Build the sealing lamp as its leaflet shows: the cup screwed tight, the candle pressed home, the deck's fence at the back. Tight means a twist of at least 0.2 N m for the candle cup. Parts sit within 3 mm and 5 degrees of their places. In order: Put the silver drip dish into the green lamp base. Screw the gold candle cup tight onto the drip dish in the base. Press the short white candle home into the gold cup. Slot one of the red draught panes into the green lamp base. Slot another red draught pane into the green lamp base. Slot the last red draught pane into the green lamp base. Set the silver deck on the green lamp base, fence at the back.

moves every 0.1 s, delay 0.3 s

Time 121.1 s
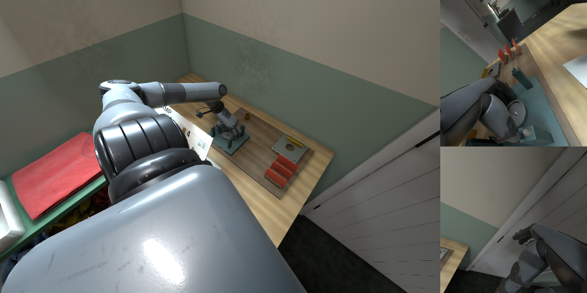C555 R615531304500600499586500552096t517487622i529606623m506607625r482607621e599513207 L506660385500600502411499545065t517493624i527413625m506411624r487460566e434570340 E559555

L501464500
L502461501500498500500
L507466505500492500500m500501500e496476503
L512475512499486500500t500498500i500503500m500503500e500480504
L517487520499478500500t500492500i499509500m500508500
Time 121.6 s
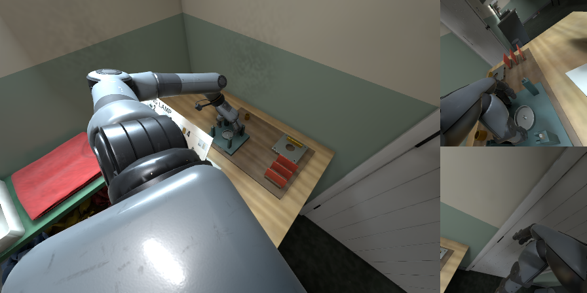C555 R615531304500600499586500552096t517487622i529606623m506607625r482607621e599513207 L507646385500600503410499543064t517493624i527413625m506413624r487460566e430561340 E559555

L522499528499471500500t500499500i500501500m500501500
L527510534499465499500t500495500i500502500m500502500r500500499
L529516537500460499500t500499500i500502500m500502500r500500501
L529518536501461499500t500496500i500505500m500505500r500500501
L528517534501464499500t500496500i500505500m500505500
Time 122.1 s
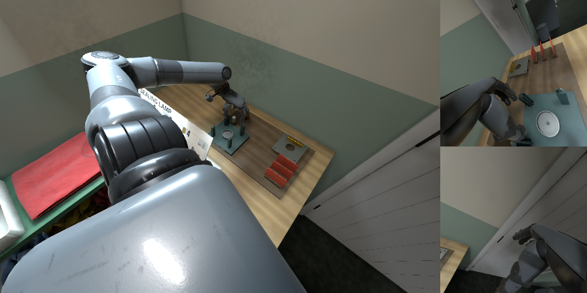C555 R615530304500600500586500552096t517487622i529606623m506607625r482607621e599513207 L517641397499600500400499499055t517489624i527418625m506417624r487460566e434556344 E559555

L526518530501467499500t500496500i500504500m500505500
L523519527502471499500t500500499i500501500m500501500
L517519520502478499500t500495500i500503500m500502500r500500499
L511516514502485499500t500498500i500501500m500501500
L506511507501491500500t500497500i500502500m500502500
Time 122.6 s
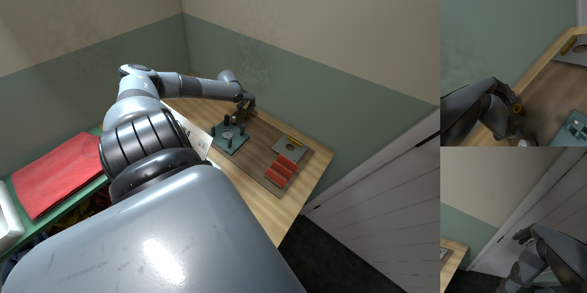C555 R615531304500600500586500552096t517487622i529606623m506607625r482607621e599513207 L531650415499600499422499438044t517484624i526424625m506424624r487460567e447569348 E559555

L502505502t500501500i500499500m500501500
Lm500499500r500500501
Lt500501500i500499500m500499500
hold
L501503499
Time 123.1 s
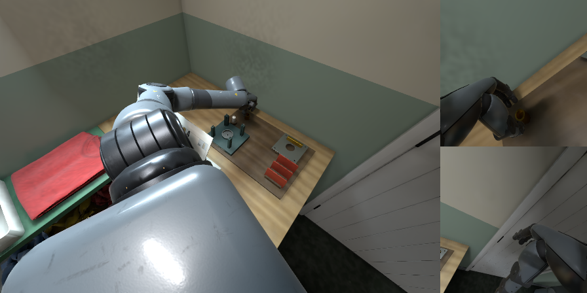C555 R615531304500600499586500552096t517487622i529606623m506607625r482607621e599513207 L535655419500600500432499427041t517482623i526425625m506425624r487460566e453577347 E559555

L501506498
L500509498
L500512498t500499500i500501500m500501500
L500512499t500495500i500505500m500505500
L500510500
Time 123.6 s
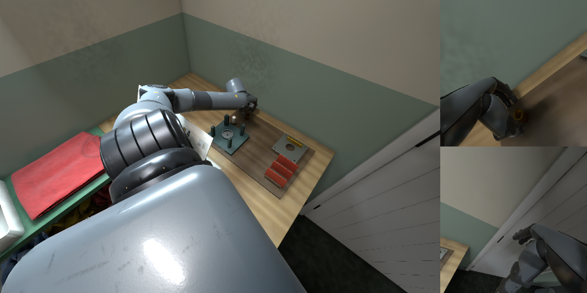C555 R615531304500600499586500552096t517487622i529606623m506607625r482607621e599513207 L535658418500600500432500427042t517482623i526424625m506424624r487460567e453578346 E559555

L500505500t500496500i500505500m500505500
Lt500496500i500505500m500505500
Li500505500m500505500
Lt500496500i500505500m500505500
L500500500t500496500i500505500m500505500
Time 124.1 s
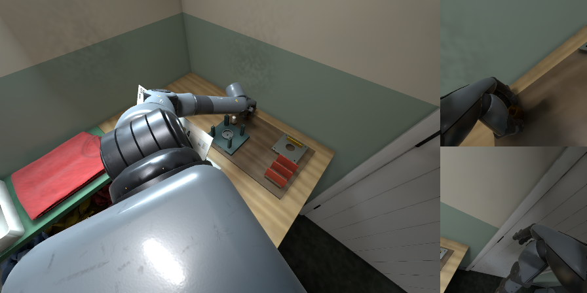C555 R615531304500600499586500552096t517487622i529606623m506607625r482607621e599513207 L535662418500600500432500427030t517477623i526431625m506431625r487460567e455581345 E559555

Lt500496500i500505500m500505500
Lt500499500i500501500m500501500
Lt500494499i500502499m500502499r500500498
Lt501489497i500505498m500504497r500500497
Lt501487496i500506498m500506497r500500497
Lt501488497r500500497
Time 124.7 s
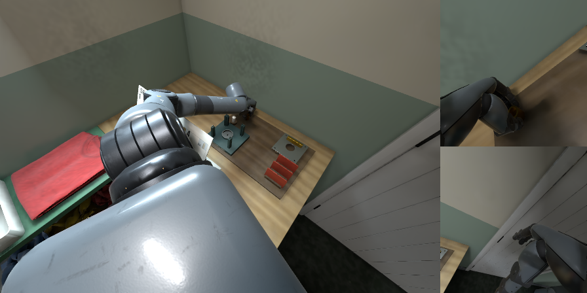C555 R615531304500600499586500552096t517487622i529606623m506607625r482607621e599513207 L535662418500600500432500427022t517474624i525436625m506436625r487460567e455581345 E559555

Lt501488497i499507498m500507498r500500497
Lr500500497
L494494493500505500500r500500497
L486487482500511500500
L479481474500516500500r500499497
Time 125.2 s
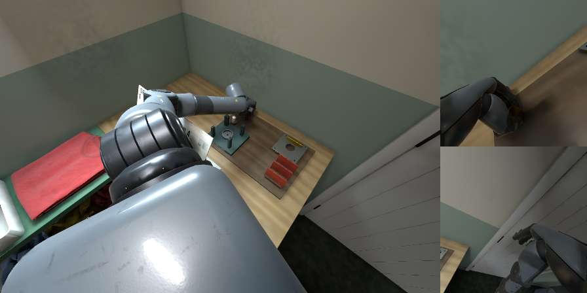C555 R615531304500600499586500552096t517487622i529606623m506607625r482607621e599513207 L535662418500600500432500427019t516472623i525437624m506436624r487460562e455581345 E559555

L475477468500520499500
L473475465500522500500
L472475463499523500500r500499499
L473477464498523500500e486441499
Re500498499 L475480467499521501500e489456494
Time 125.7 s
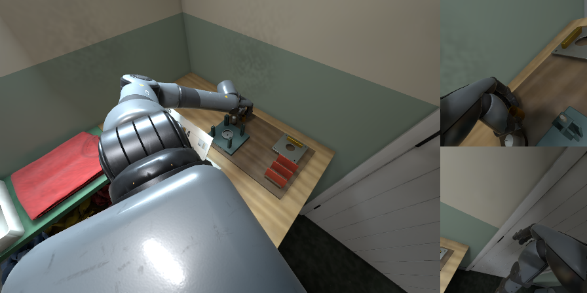C555 R615530304500600499586500552096t517487622i529606623m506607625r482607621e599513207 L525653406500600501415501447019t516472623i525437624m506436624r487459558e439561346 E559555

L478487468499520501500
L482496472499517500500
L485504480499513500500
L490513489499508500500
L495518495499504500500
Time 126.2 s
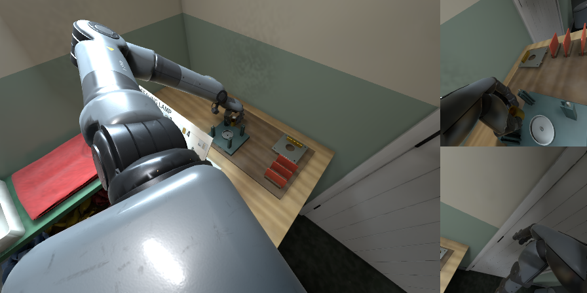C555 R615531304500600499586501552096t517487622i529606623m506607625r482607621e598512207 L511644389500600501401501484019t516472623i525437624m506437624r487458557e431541343 E559555

L498519498
L500515499e502511501
L500507500e503504502
L500501500
hold
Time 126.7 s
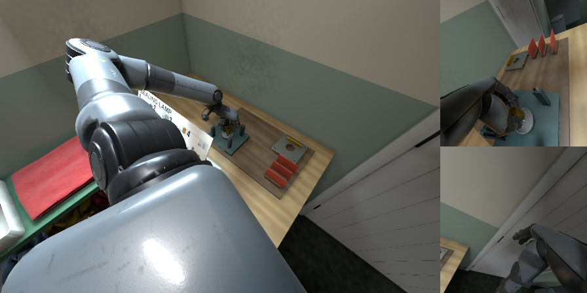C555 R615531304500600499586500552096t517487622i529606623m506607625r482607621e599512207 L507652384501600500400501494019t516472623i525437624m506437624r487458557e429550341 E559555

hold
L499500500
L498501501
L498502501501500500500
L499502501
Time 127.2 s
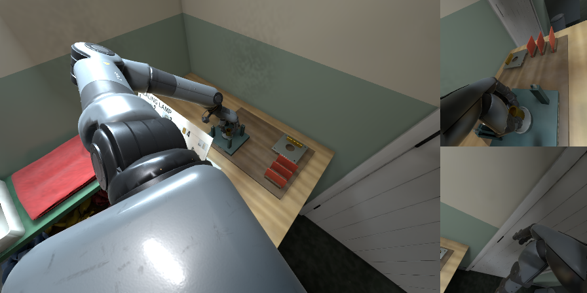C555 R615531304500600499586500552096t517487622i529606623m506607625r482607621e599512207 L507653384501600500400500494019t516472623i525437624m506437624r487458557e429550341 E559555

L499504500
L499505500
L500505500t503487497r500499499
L500504500
hold
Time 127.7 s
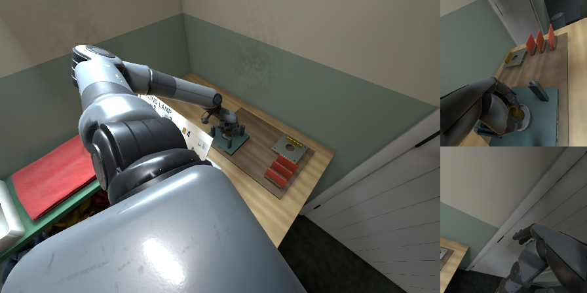C555 R615531304500600499586500552096t517487622i529606623m506607625r482607621e599512207 L507655385501600501400501494019t516472623i525437624m506437624r487458557e429552341 E559555

hold
hold
hold
L499501500500518501500
L498501500500537501500
L498501499500546500500e519535505
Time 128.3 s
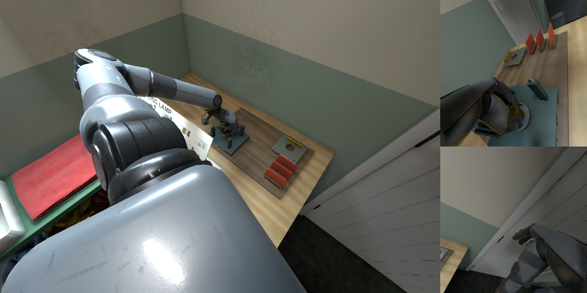C555 R615531304500600499586500552096t517487622i529606623m506607625r482607621e599512207 L507656385501600501400501494019t517472623i525437624m506437624r486457556e429553341 E559555

L497501499499550500500t500488497
L497501499499551501500
L497501499500551501500
L497501499500551501500
L496501499500552501500
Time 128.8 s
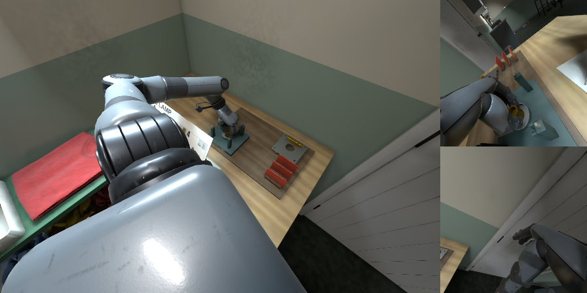C555 R615531304500600499586500552096t517487622i529606623m506607625r482607621e598512207 L506657384501600500430501571019t517472623i525437624m506436625r486457556e440570344 E559555

L496501500500552502500
L496501500500551502500e528501508
L496501500501551502500t504487497i500505499
L496501501501551502500
L496501501501552501500
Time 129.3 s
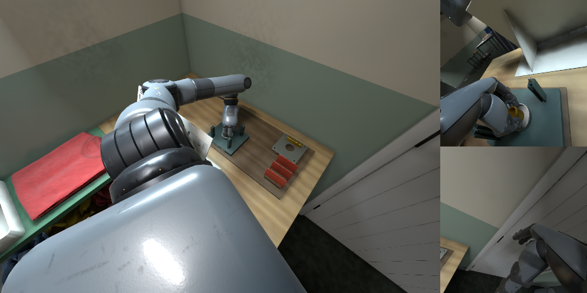C555 R615531304500600499586500552096t517487622i529606623m506607625r482607621e598512207 L506656384502600499520500598019t515473624i525438624m506437624r486457556e458575349 E559555

L496501501501549501500e500488505
L496501501500535501500e499486505
L496501501500520501500e499492503
L496501501501509501500
L495501501501503501500t501485496i500504499m500503499
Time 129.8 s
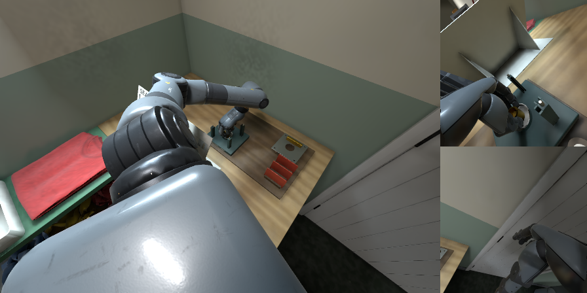C555 R615531304500600500586501552096t517487622i529606623m506607625r482607621e598512207 L506656385501600499588500547019t517474624i525439624m506438624r486457556e462571352 E559555

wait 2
Lt501489497i500502499m500503499
L496501500t501496500i500501500m500501500
Lt501500500i500499500m500499500
Lt501501500i500498500
Lt501500500i500497500m500498500
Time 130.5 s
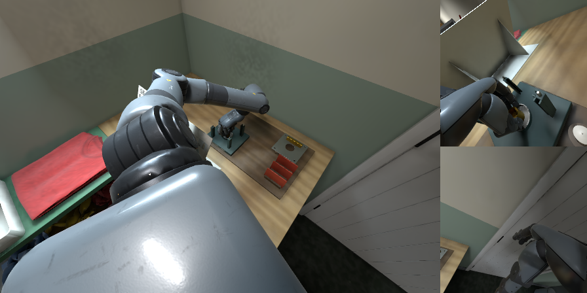C555 R615531304500600500586501552096t517487622i529606623m506607625r482607621e598512207 L506656385500600499592501539020t516475624i525439624m506438624r486457556e462570352 E559555

Lt500500499i500497500m500497500
Lt500501499i500496500m500496500
hold
R500500499 Lt501500500
hold
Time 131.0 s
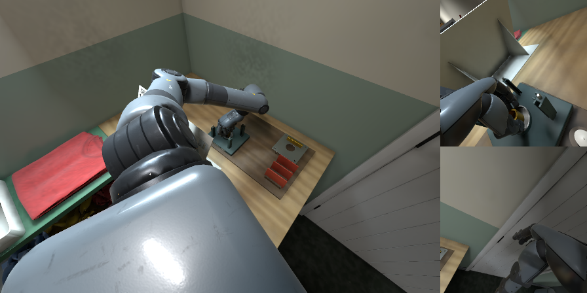C555 R615531304500600499586500552096t517487622i529606623m506607625r482607621e598512207 L505656385499600499592501539028t517480624i525435624m506435624r486457556e462570352 E559555

L501500500500497499500
L504500500500478499500
L506499499501458500500t500499500i500499500m500498500r500500501
R500500501 L504499500501450500500t500497500i500497500r500501505
L500500500500449500500m500498500r500503506
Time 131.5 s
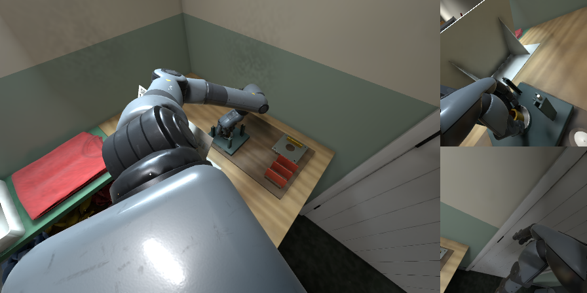C555 R615531304500600500586500552096t517487622i529606623m506607625r482607621e599512207 L506657385500600500585500552030t517480624i525434624m506433624r486457556e463571352 E559555

L498500500500448499500t499497500r500502507
L498500499500448499500r500501505
L499499499500449499500r500500504e472492496
L499499500500449499500
L500499500500448499500
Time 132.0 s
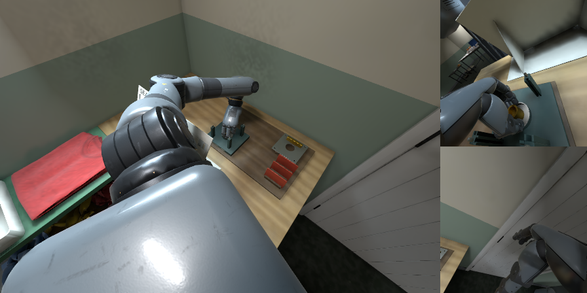C555 R615531304500600499586501552096t517487622i529606623m506607625r482607621e598512207 L507657385500600501514499599030t517477624i526431624m506431624r487460564e461573350 E559555

L500499499500448499500
L499499499501449499500e462474489
L499500499501449499500
L500500499501450499500e476463493
L501500499500454499500
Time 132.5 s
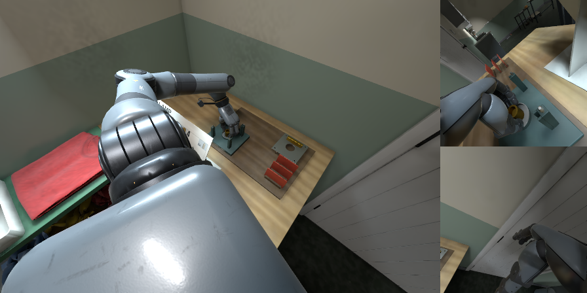C555 R615531304500600499586501552096t517487622i529606623m506607625r482607621e599512207 L506656385499600500419499559029t517476624i526431624m506431624r487460566e439564345 E559555

L501500498500472498500
L500500498501491499500
hold
hold
L500501499500500499500t500497500i500501500m500502500
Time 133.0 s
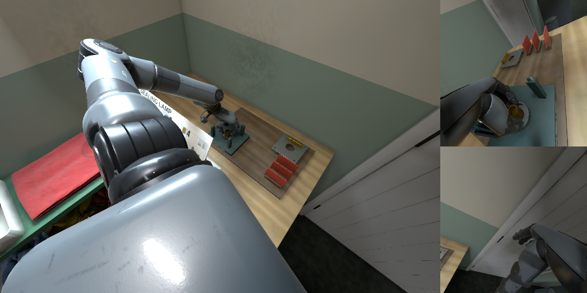C555 R615531304500600499586500552096t517487622i529606623m506607625r482607621e598512207 L506656385500600500400500499029t517476624i526431624m506431624r487460566e432549344 E559555

Lt500495500i500503500m500505500
L500500500t500495500
Lt500495500i500503500m500505500
Lt500501500i500503501m500499500
L500500500500504500500t500501500i500503501
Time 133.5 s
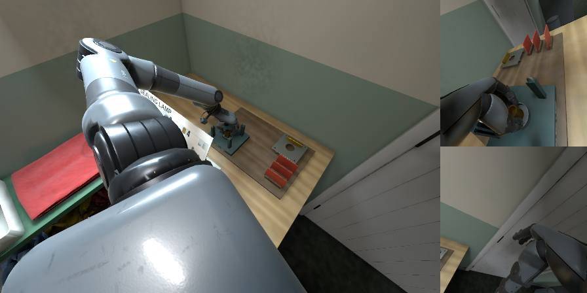C555 R615531304500600499586500552096t517487622i529606623m506607625r482607621e599512207 L506656385501600500400501499023t517472624i525433624m506434625r487460566e432549344 E559555

L500500500500521501500t500497499i500499500m500502499e501519499
L499500501500539501500t501483495i500506497m500509497r500500499
L499500501500549500500t503473491i499512496m500514495r500500497e519536505
L500500501500551500500t503468487i499516495m500517493
L501500501500552501500i499515495r500500497
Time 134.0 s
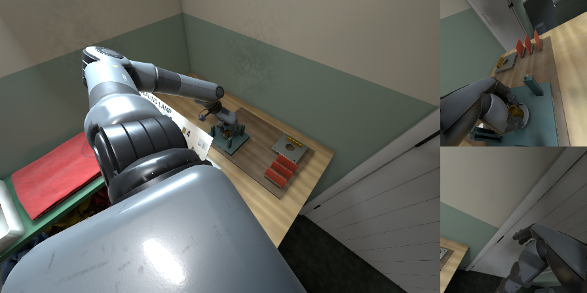C555 R615531304500600500586500552096t517487622i529606623m506607625r482607621e599512207 L506656385500600500404500529020t517471623i525435624m506434625r487460566e433557344 E559555

L501500500500552501500t503471488i499513495r500500497
L501500500500552501500t502473490i499512496m500516494r500500497
L501500500500552501500t502475491i499510497m500514495r500500497
L501500500501552501500t502476491i499509497m500513495r500500497e531504507
L501500500501552501500t501479493i499507498m500511496
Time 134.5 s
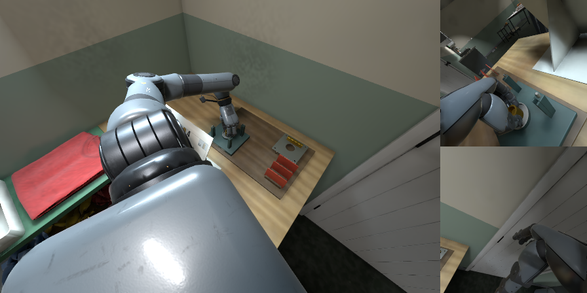C555 R615531304500600499586500552096t517487622i529606623m506607625r482607621e599512207 L506657385501600500471500596017t517470623i525437624m506435624r487460561e452572348 E559555

L501500499500552501500t501481494m500510496r500499498
L501500499500552501500t501482494i500506498
L501500499501552501500r500499499
L501500499501548501500t500487496i500504499m500507497
L500500499501530500500t500496499i500502500m500502499
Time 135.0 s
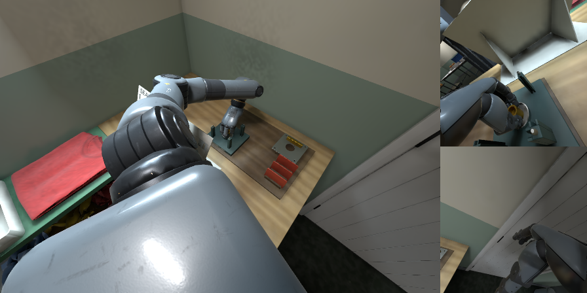C555 R615531304500600499586500552096t517487622i529606623m506607625r482607621e598512207 L507656385501600499556500583018t517470624i525436624m506435625r487459558e463573351 E559555

L500500499501511500500t500501500i500499500m500499500
Lt500501500m500499500
L500500499500500500500t499501500i500498500m500498500r500501501
Lt499502500i500498500m500498500
Lt499503500i500496500m500496500
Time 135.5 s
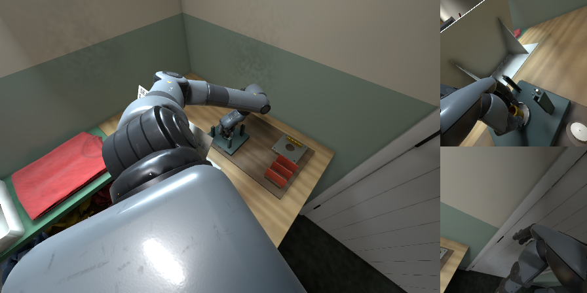C555 R615531304500600499586500552096t517487622i529606623m506607625r482607621e599512207 L507657385500600500592500540022t518472624i525434624m506433625r487458557e463572351 E559555

Lt500503500i500498500m500498500
Lt500503500r500500501
Lt500501500r500500504
Lr500501506
Li500499500r500501506
L500500500500497500500r500500504
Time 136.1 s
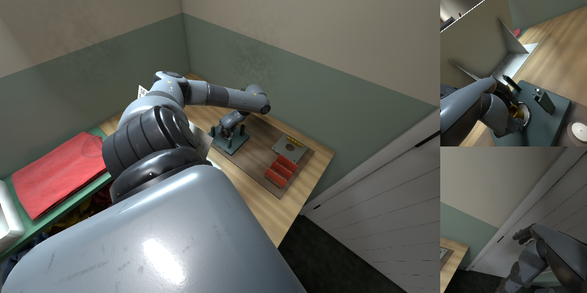C555 R615531304500600499586500552096t517487622i529606623m506607625r482607621e599512207 L507657385500600500592500540029t517476624i526431624m506430625r487459560e463572351 E559555

L499500500500478500500
L499500500500458500500r500500501
L499500500500450500500r500500501e501502499
L499500500500449499500
L499499500500449499500
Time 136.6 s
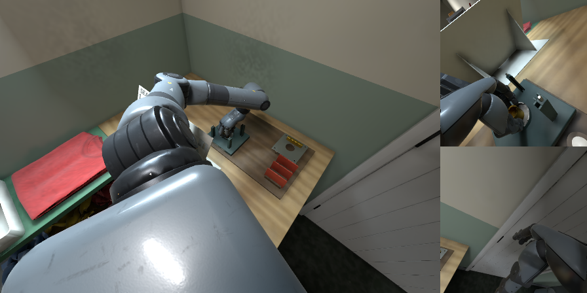C555 R615531304500600500586500552096t517487622i529606623m506607625r482607621e599512207 L507657385500600500580500560030t517476624i526430624m506430625r487460566e463572351 E559555

L498499499499449499500
L499499499499448499500
L499500499500448500500e466489494
L499500500500449500500
L500499500500449499500
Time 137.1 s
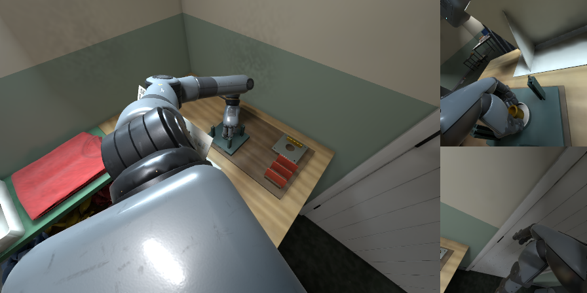C555 R615531304500600500586500552096t517487622i529606623m506607625r482607621e599512207 L507657385500600500485500599030t517476624i526430624m506430625r487460567e455573349 E559555

L500499499500449499500
L499500499501449499500e466470489
L500500499501449499500
L501500498500454499500
L501500497500472498500e495472500
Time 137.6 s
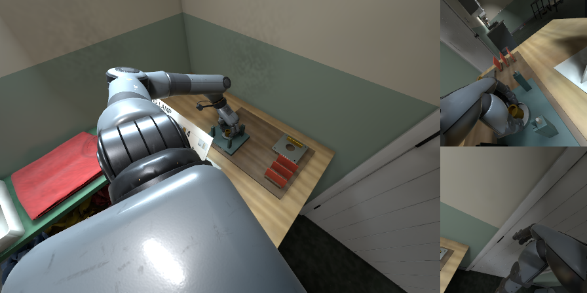C555 R615531304500600499586501552096t517487622i529606623m506607625r482607621e599512207 L506657385499600500409499542030t517476624i526430624m506430625r487460567e436561344 E559555

L500500498
L500501499501499500500
hold
hold
L499498500t500497500i500502500m500503500
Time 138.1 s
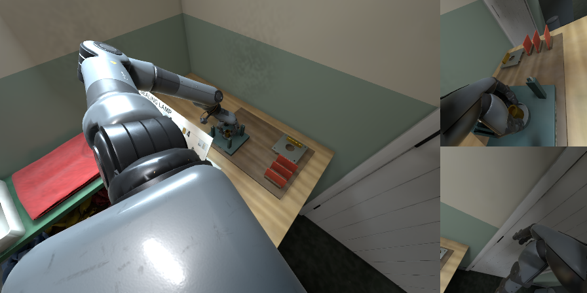C555 R615531304500600499586500552096t517487622i529606623m506607625r482607621e598513207 L506657385500600500400500498030t517476624i526430624m506430625r487460567e432550343 E559555

Lt500494500i500504500m500505500
L500499500m500505500
Lt500495500i500504500m500501500
Lt500500499i500504500
L500500500500503500500t500493498i500502499m500505498
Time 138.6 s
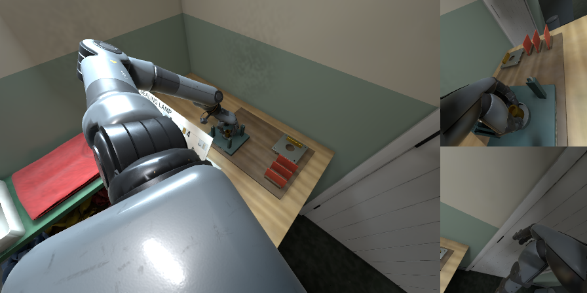C555 R615531304500600500586500552096t517487622i529606623m506607625r482607621e599513207 L506657385500600500400500499023t517473624i525433624m506433625r487460567e432550344 E559555

L499500500500521501500t501481494i499508498m500511496r500500497
L499500501500539501500t502477492i499510497m500513495
L499500501500548500500t502476492i499511497m500513495r500500497e519537505
L500499501500551500500t502475491i499512496m500515494r500500497
L500499501500551501500t502474490i499513496r500500497
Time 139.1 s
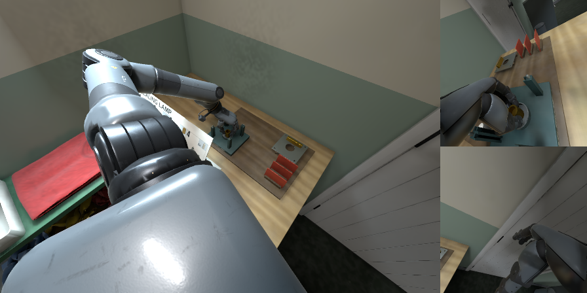C555 R615531304500600500586500552096t517487622i529606623m506607625r482607621e599513207 L506657385500600500404500529018t518469623i525435624m506434625r487460564e433559343 E559555

L500499500500551501500r500500497
L500499500500551501500t502475491i499511496r500500497
L500499500500551501500t502477491m500514494e537508510
L500499500500551501500t501478492i499509497m500513495r500499498
L500499500501551501500t501479493i499507498m500512496r500499498
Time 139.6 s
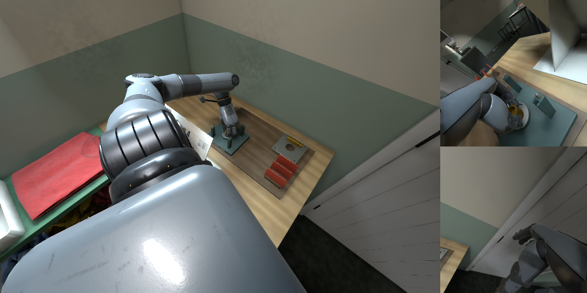C555 R615531304500600499586500552096t517487622i529606623m506607625r482607621e598512207 L506657385501600500470500595017t517469623i525436624m506435625r487460560e451572348 E559555

L501499499501551501500t501480493m500511496
L501499499500552501500r500499499
L500500499500552501500t501481494
L500499499501548501500t501486496i500505499m500508497
L500499499501530501500t500495499i500502500m500503499e498491503
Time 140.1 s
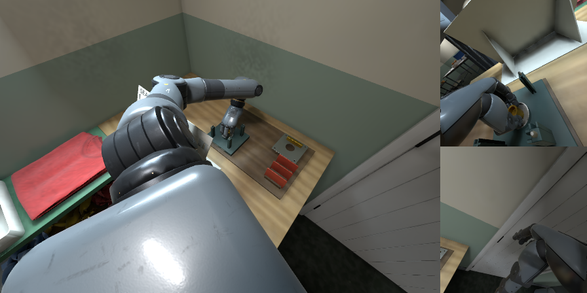C555 R615531304500600499586500552096t517487622i529606623m506607625r482607621e598512207 L507656385501600500561500579018t517470623i525436624m506435625r487459557e463573351 E559555

Lt500501500i500499500m500499500r500501500
hold
L499500499500500500500t500501500i500498500m500498500
Lt500501500i500498500m500497500
Lt500503500i500497500m500496500
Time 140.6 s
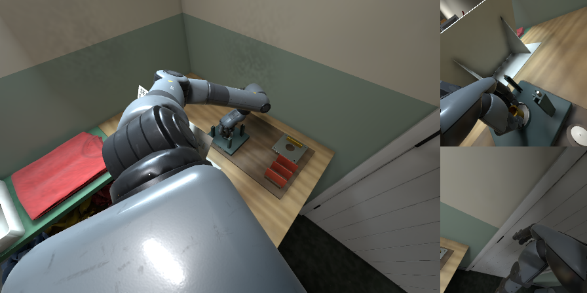C555 R615531304500600499586500552096t517487622i529606623m506607625r482607621e599512207 L507656385500600500590500543021t518472624i525435624m506434625r487459557e463571352 E559555

Lt499502499i500499500
Lt499502499
hold
Lt500501500r500500502
Li500499500r500501505e502495502
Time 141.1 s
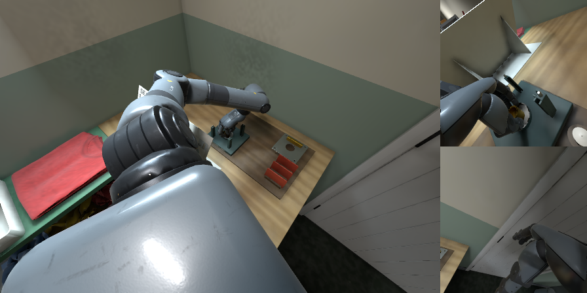C555 R615531304500600499586500552096t517487622i529606623m506607625r482607621e599512207 L507656385500600500590500543028t517476623i525432624m506430625r487459557e463571352 E559555

L500500500500497500500m500501499r500500507
L500499500500478500500i500498500r500501506
L500500499500458499500r500500504
L499500500500449499500r500500503e498501500
L499500500500448500500
L499499500500448500500
